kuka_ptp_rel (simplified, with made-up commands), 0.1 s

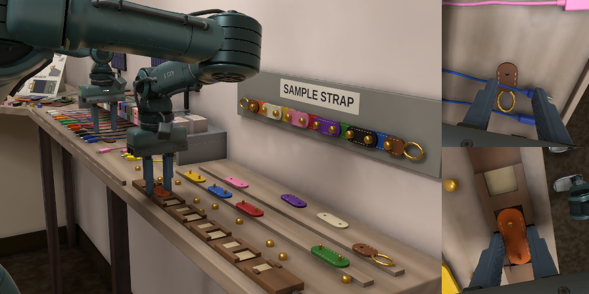R joints 80 12 -106 102 -104 75 3, 356 13 13, 0 0 -100, -100 0 0, 27. L joints 49 79 -64 89 82 -76 -78, 403 503 36, 0 1 -100, -100 -5 0, 40. Torso joints 457. Base. Camera -35 -928 359, 48 84 -25, 87 -49 0

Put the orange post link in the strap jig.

R: GRIP(19.9)
L: PTP_REL {A1 0.07, A2 -0.05, A3 0.10, A4 0.09, A5 0.18, A6 -0.28, A7 0.34}
